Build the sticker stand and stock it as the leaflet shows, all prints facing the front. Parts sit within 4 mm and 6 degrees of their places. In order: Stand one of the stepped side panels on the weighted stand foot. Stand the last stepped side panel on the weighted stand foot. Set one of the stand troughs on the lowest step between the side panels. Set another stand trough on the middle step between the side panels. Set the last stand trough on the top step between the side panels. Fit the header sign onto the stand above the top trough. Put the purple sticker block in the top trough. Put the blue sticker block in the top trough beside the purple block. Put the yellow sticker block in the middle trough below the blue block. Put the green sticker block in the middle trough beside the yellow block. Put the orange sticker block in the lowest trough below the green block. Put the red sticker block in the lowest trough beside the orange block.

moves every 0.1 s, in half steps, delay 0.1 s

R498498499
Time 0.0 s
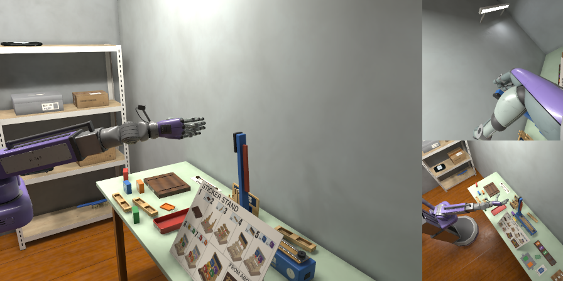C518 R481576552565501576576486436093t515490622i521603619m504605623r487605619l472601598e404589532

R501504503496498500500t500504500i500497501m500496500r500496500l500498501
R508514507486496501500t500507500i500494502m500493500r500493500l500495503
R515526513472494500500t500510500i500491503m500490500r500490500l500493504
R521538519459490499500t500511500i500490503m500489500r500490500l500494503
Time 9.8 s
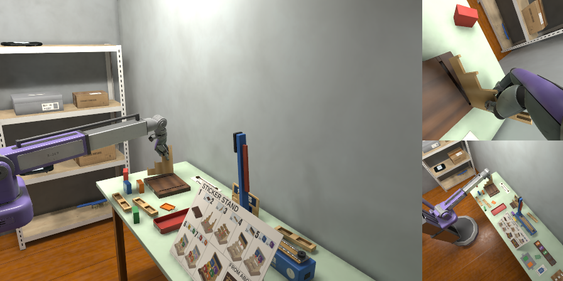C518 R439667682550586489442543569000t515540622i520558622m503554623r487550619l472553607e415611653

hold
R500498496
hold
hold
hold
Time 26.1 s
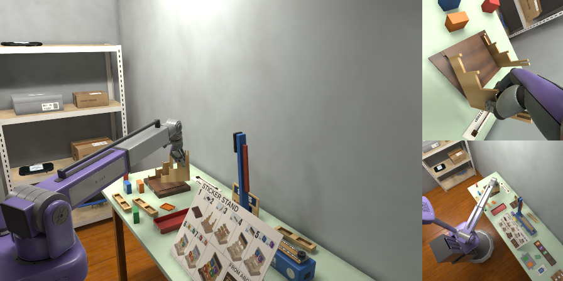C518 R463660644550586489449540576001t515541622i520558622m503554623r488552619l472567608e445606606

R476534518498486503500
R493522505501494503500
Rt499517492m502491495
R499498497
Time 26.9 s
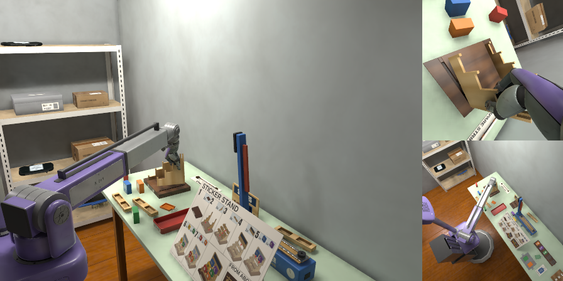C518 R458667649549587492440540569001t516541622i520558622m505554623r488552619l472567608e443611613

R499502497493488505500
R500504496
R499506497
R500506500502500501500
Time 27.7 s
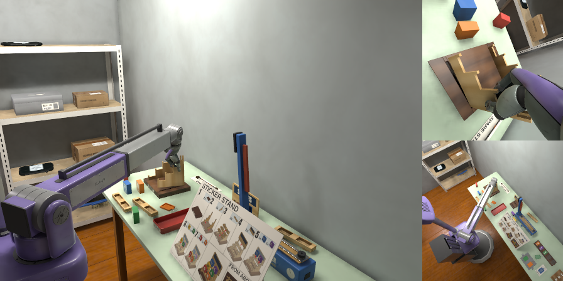C518 R458669648544590496433536565001t516541622i520558622m505554623r488552619l472567608e446613613

R507498488514500508500
R508498486514500508500
R508498486514500508500
R506498485514500508500
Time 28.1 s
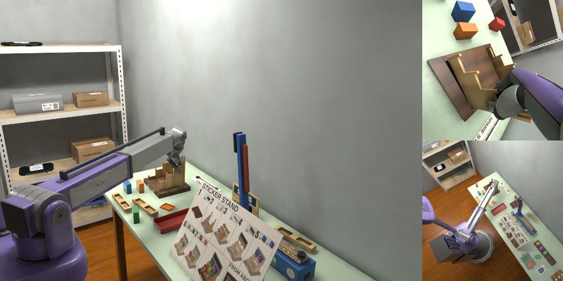C518 R460669646538592507431523569001t516541622i520558622m505554623r488552619l472567608e451615603

R506498485513500505500
R506500485513500505500
R505502487513500505500
R505502487513500505500
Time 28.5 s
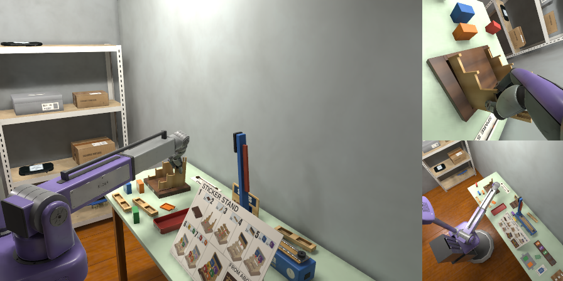C518 R461670644534593515430515570001t516541622i520558622m505554623r488552619l472567608e453617598

R503502488512500500500i501494498m500489495
R499504490509500492500
R493504492508500486500
R491504492508500486500
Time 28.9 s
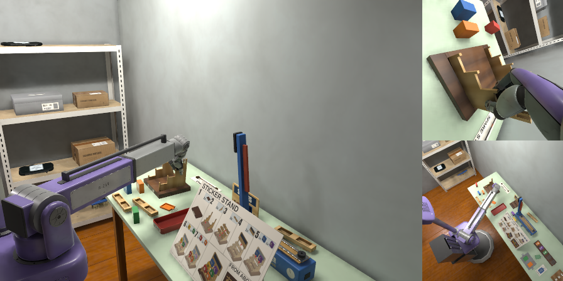C518 R462671642536590522430511571001t516541622i521559622m505554623r488552619l472567608e453620593

R492504493506500490500t498516493
R495506497
R496508500
R496508500
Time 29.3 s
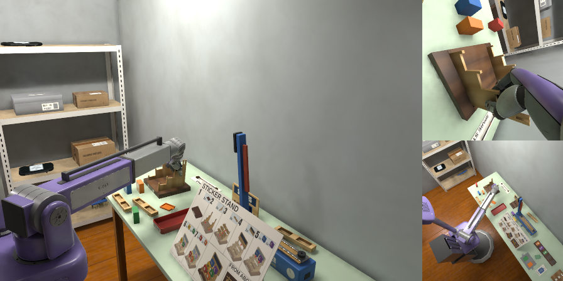C518 R461672642542587525431512572001t515541622i522559622m505554623r488552619l472567608e449622590

R500496496
hold
hold
hold
hold
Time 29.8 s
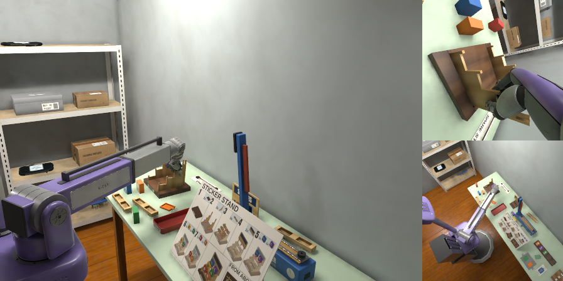C518 R460672642542587525431512571001t515541622i522559622m505554623r488552619l472567608e449622590

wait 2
R503492499
R505490503499500502500t500516493i499494499m499488494
R505488503
R504492500502500497500
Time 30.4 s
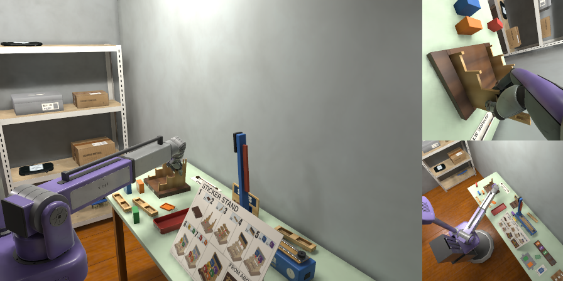C518 R461671643541588524431512571001t515541622i521559622m503554623r488552619l472567608e450621590

R499500497508500491500m503491495
R494504494510500487500
R492504491508500486500
R492504493506500490500m501489494
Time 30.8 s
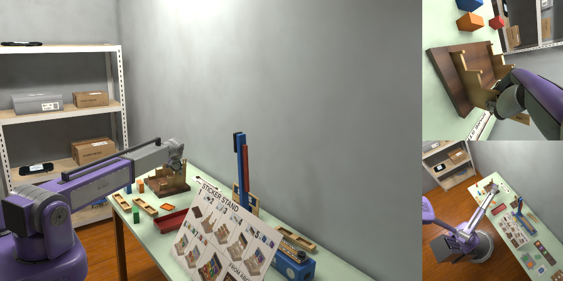C518 R461671643547584528432514572001t515541622i521559622m504554623r488552619l472567608e447622589

R492506498
R496508500
R498506499
hold
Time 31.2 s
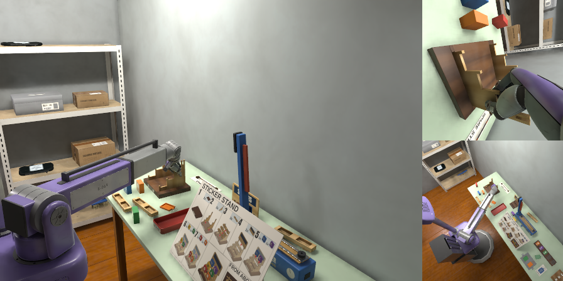C518 R460673642549582530432514572001t515540622i521558622m503554623r488552619l472567608e444625587

hold
R501498498
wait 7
Rt499514495i500495499m501491496
Rt500506498i500498499m501496498
R499500497t500499500i500501500m500501500
Rr500501500l500501500
Ri500501500r500502500l500502500
Rt500500499i500501500m500501499
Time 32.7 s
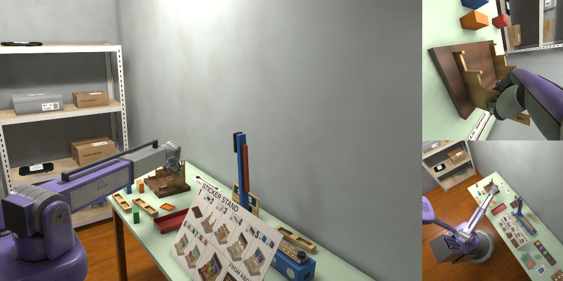C518 R460673642549582530432514572004t515538622i521559622m503555623r488552619l472567608e444625587

Rt500498500i500503501m500503500r500503500l500503500
Rt500496500i500504501m500505500r500504500l500504500
Rt500496500m500504500l500502500
Ri500501500m500504500r500506500
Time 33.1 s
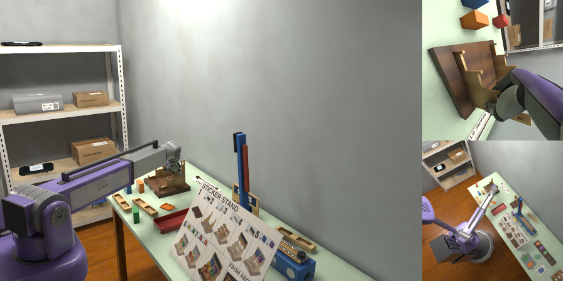C518 R460673642549582530432514572008t515537622i521562623m503558623r488555619l472570608e444625587

Ri500499500l500499500
Ri500498500m501501500r499504501l500498500
Rl500497500
hold
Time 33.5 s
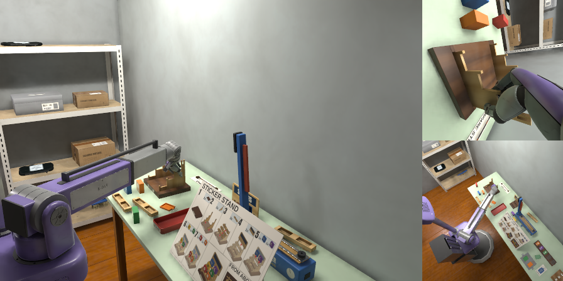C518 R460673642549582530432514572013t515534622i521563623m503562623r488561619l472570608e444625587

Ri500499500l501497500
Rl501497500
hold
Rl500497500
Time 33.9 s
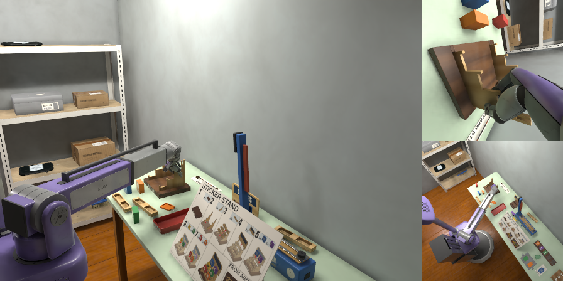C518 R460673642549582530432514572012t515534622i521561623m504562623r487562620l473566608e444625587

hold
hold
R490482494t500498500i500502500m500501500r500502500l500501500
R479466485m500502500
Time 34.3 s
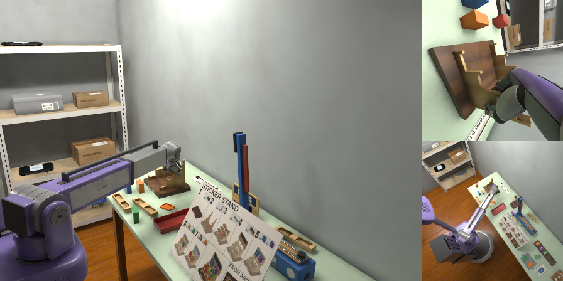C518 R460673642549582530432514572012t515534622i521561623m504562623r487562620l473564608e444625587

R463448476500508500500t500495500i500505500m500505500r500505500l500505500
R452440467502520501500t500492500i500508500m500508500r500508500l500508500
R446452462505534503500t500490500i500512500m500510500r500509500l500510500
R447474456507548504500t500489500i500513500m500511500r500510500l500510499
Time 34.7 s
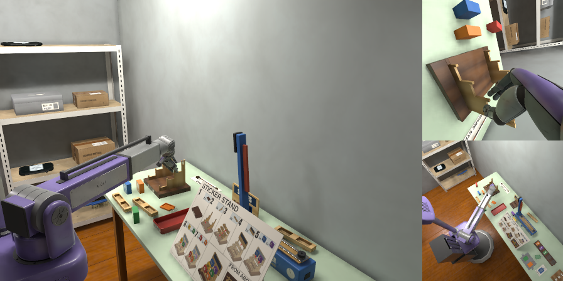C518 R453664638551582527437514577022t515529622i521566623m504566623r487567620l473569608e436617583

R453490450507556504500t500488500i500512499m500511500r500511500l500510498
R459498444505556503500t500491500i500508499m500508500r500509500l500508498
R461504440505556503500i500504499m500505500
R463506440506556506500i500501499
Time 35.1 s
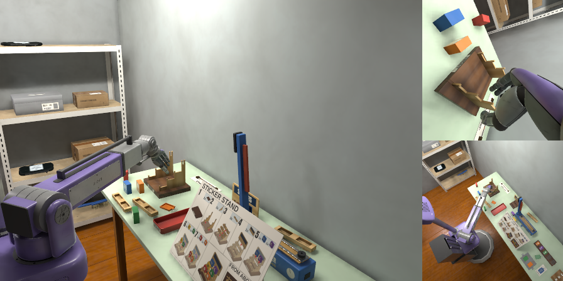C518 R443661627556582510469509595049t515516622i521581624m504580623r487580620l472581607e418616573

R465508441506558506500
R467512442507558504500
R467514442505558503500
R467514442504556505500
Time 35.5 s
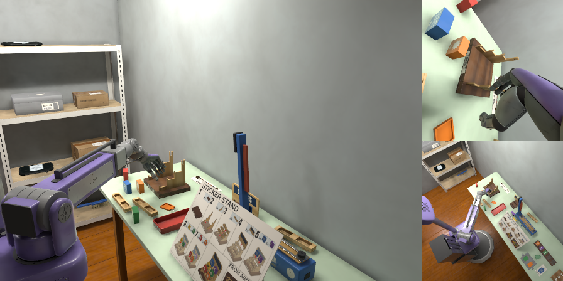C518 R436663614553584492510503599052t515514622i521582623m504581623r487582620l472583606e403618566

R470514441506556506500
R470518441506558506500
R470524444504556505500
R474530448502550504500
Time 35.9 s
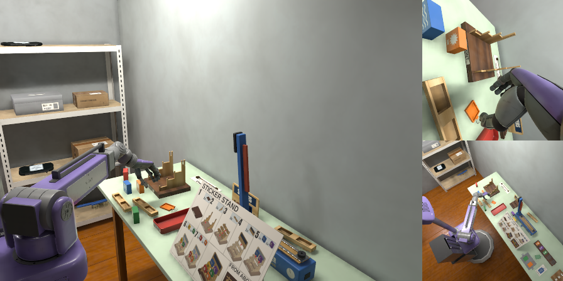C518 R429667602543587476549499587052t515514622i521582623m504582623r487582620l472583606e392621563

R483536462501536505500
R490536478500520504500
R496524491499508502500
hold
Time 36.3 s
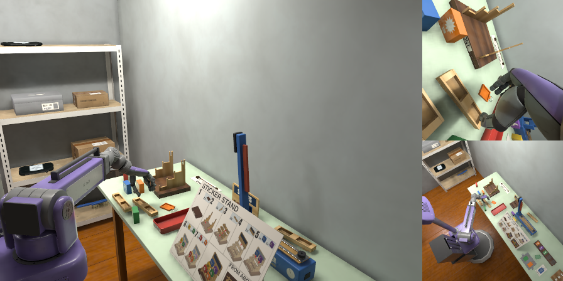C518 R424675593533588467571499571052t515514622i521582623m504582623r487582620l472583606e387627562

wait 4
R501500498
hold
hold
hold
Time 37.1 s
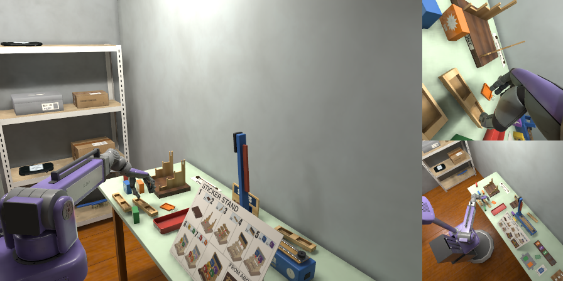C518 R424675593533588467571500571052t515514622i521582623m504582623r487582620l472583606e388627563

R500512500
R500526500
R500542500
R501548498t500502500i500497500m500498500r500498500l500499500
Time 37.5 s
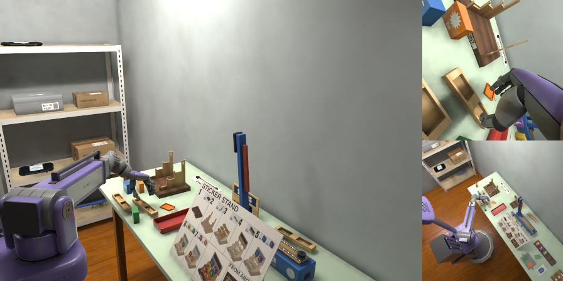C518 R424679594533588467571500571052t515514622i521582623m504582623r487582620l472583606e388629563

R501546498t500505500i500493500m500495500r500495500l500496501
R501538498m500495500
R499530497t500503500i500495500m500495500r500495500l500498500
R499520497i500496500m500495500r500494500l500497501
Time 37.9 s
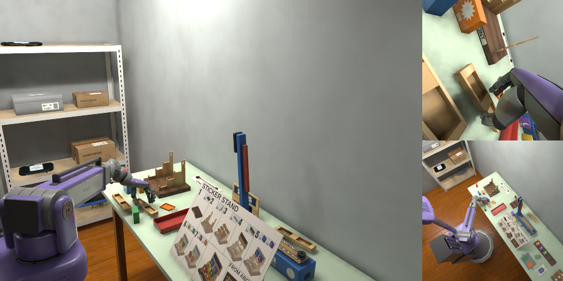C518 R424689594533588467571500571043t515518622i521575623m504577623r487577620l472580607e388637563

R501510498i500496500m500495500r500494500l500497501
Rt500502500i500496500m500495500r500494500l500496501
Rt500504500i500497500m500495500r500494500l500495501
Rt500505500i500497500m500495500r500494500l500495500
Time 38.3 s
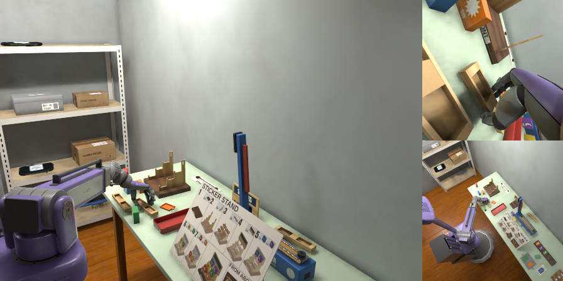C518 R424691593533588467571500571036t515519622i521571623m504571623r487570620l472576607e388640563

Rt500505500i500497500m500495500r500494500l500495500
Rt500504499i500499500m500499499r500498500l500495500
Rt501514496i500495499m500497498l500495500
Rt502523493i500490498m500494498
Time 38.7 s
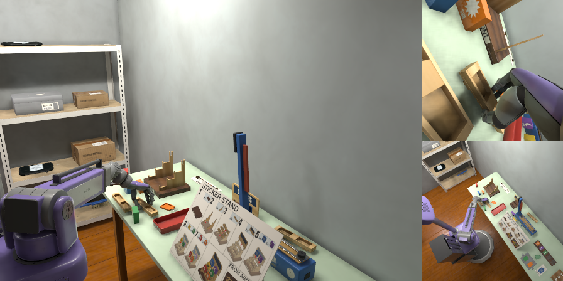C518 R424691593533588467571500571033t515521622i521570623m504569623r487565620l472570608e388640563

Rt502524492i500487497m500492497
Ri499486497m500490497r500499500l500499500
R500496500i499485497r500498500l500498500
R500482500
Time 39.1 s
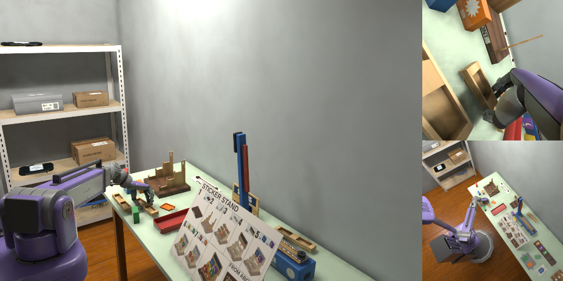C518 R424691593533588467571500571031t515524621i521570623m504569623r487565620l472567608e388640563

R501464505
R505446528501502498500
R507436552505504496500
R508436574506506494500
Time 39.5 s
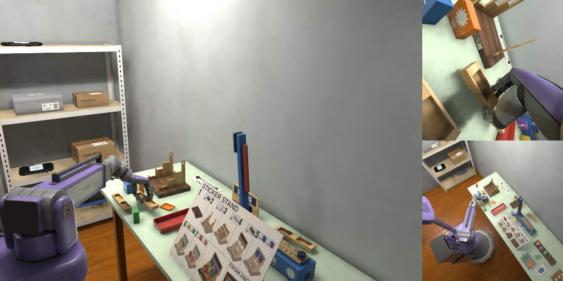C518 R425683598534588467571499570031t515524622i521570623m504569623r487563620l472565608e388634566

R510442587506506494500
R509458596505506496500
R506474601502508497500
R503490606501510498500
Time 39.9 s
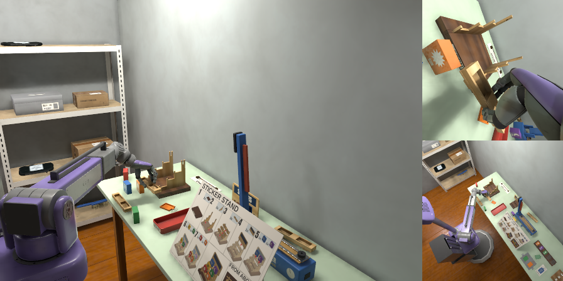C518 R426672617535588469575494566031t515524622i521570623m504569623r487563620l472565608e388626583

R504502604498510499500
R511508601496510502500
R517512591497510505500
R517518566499508506500
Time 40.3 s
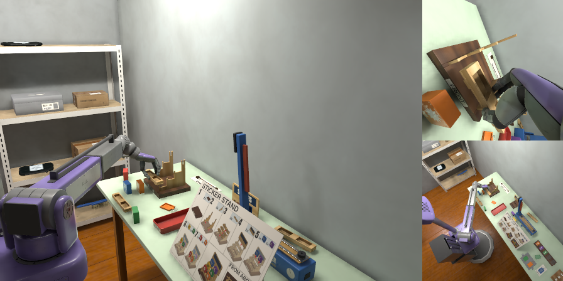C518 R428673639532588464580496560030t515524622i521570623m504569623r487563620l472565608e389626609

R514522536
R507514511502502501500
R502504501
R501498498500500500500
